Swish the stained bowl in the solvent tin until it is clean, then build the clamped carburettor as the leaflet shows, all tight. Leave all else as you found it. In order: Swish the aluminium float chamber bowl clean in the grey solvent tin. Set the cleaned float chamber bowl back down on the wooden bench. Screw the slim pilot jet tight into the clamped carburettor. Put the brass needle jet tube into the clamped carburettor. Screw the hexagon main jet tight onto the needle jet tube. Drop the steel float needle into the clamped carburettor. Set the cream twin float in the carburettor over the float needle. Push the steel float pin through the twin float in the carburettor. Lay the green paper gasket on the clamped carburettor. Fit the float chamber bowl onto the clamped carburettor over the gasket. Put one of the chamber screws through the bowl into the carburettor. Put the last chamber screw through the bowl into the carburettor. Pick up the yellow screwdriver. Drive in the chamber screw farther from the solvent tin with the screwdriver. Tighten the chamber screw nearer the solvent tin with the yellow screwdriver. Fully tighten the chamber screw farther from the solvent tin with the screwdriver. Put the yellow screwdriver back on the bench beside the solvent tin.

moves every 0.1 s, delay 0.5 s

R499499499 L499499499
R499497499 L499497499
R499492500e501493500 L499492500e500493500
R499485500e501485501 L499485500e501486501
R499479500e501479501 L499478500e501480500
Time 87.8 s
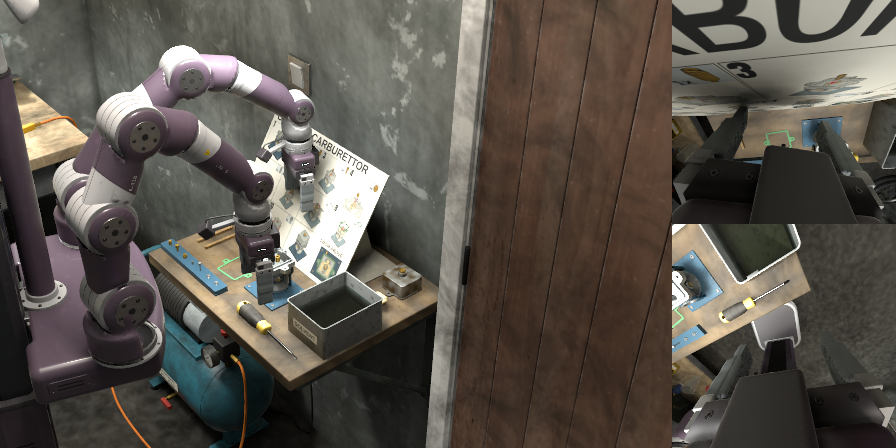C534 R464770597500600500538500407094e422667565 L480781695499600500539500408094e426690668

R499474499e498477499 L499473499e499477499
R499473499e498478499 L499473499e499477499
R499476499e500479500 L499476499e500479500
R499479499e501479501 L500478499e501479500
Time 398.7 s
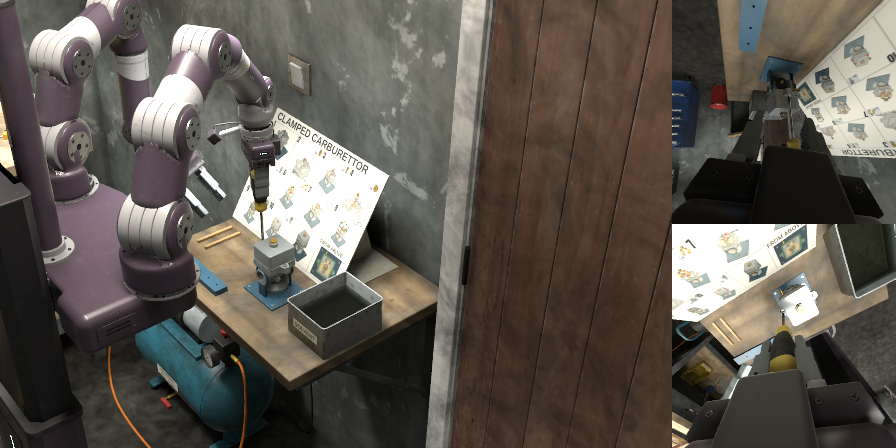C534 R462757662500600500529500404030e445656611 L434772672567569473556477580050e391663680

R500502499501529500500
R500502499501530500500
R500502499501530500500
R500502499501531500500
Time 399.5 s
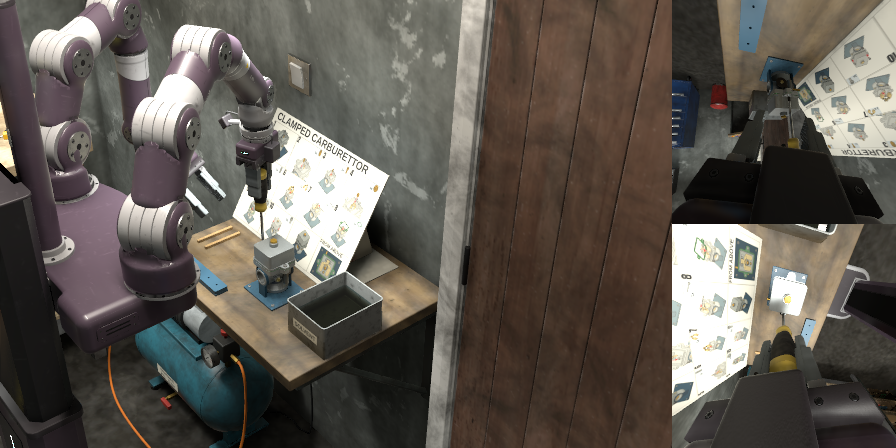C534 R461757662500600500449500414030e445656611 L434772672567569473556477580050e391663680

R500502499501531500500
R500502499500532500500
R500502499500530500500
R500502498500520500500
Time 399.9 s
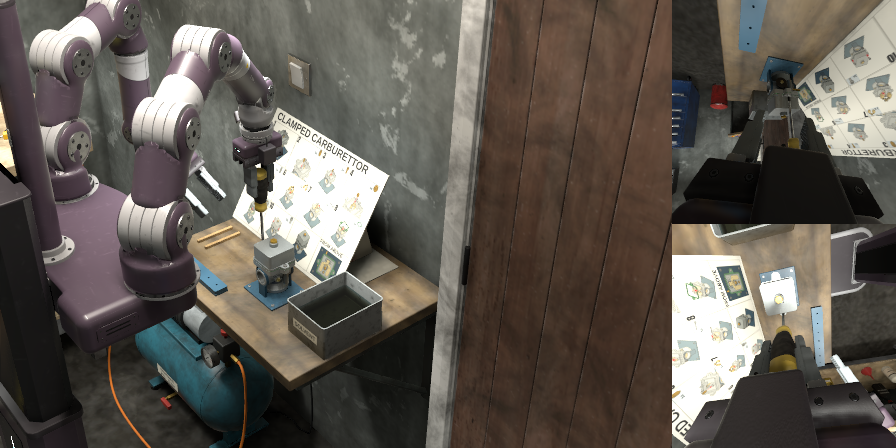C534 R461757662500600500419500441030e445656611 L434772672567569473556477580050e391663680

R500502498501510500500
hold
hold
R500501498500497499500
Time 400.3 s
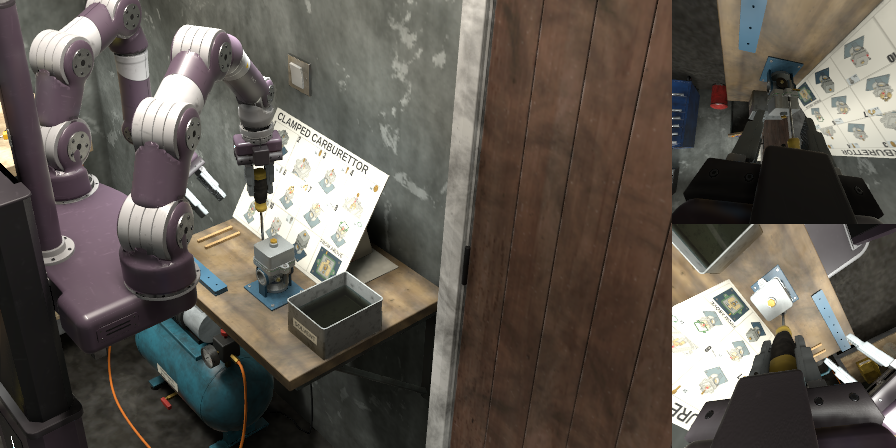C534 R462757662500600500402500479030e445656611 L434772672567569473556477580050e391663680

R500500499500492499500
R500496498500493500500
R500493498500493500500
R500493498500476500500
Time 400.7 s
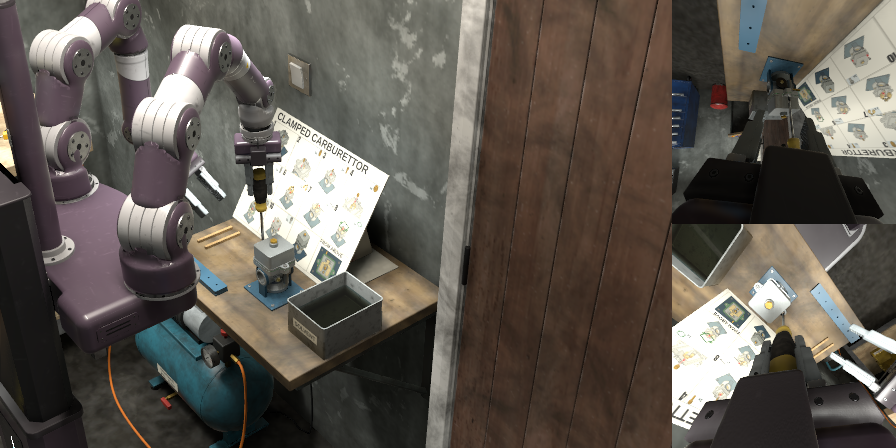C534 R462757662500600500401500489030e445656611 L434772672567569473556477580050e391663680

R499496498500456500500
R499498499501445500500
R500499499501443500500
R500499499500443500500
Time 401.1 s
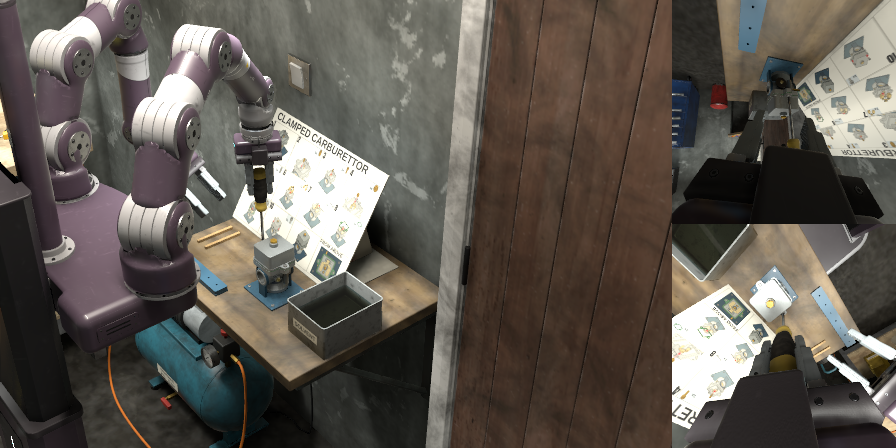C534 R462756662500600500402500481030e445656611 L434772672567569473556478580050e391663680

R500500498500443500500
R499499498500443500500
R499499498500443499500
R500499498500443499500
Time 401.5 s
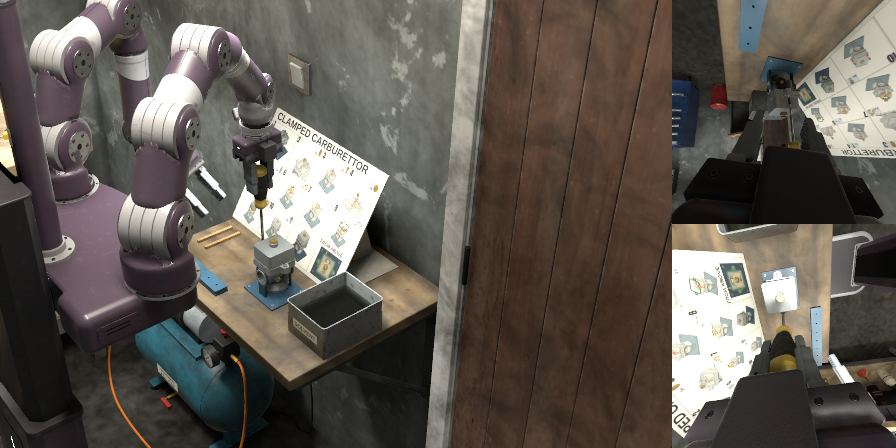C534 R461755662500600501432500427030e444655610 L434772672567569473556477580050e391663680

R500499498500442500500
R500499498500442500500
R500499498500443500500
R500499498500442500500
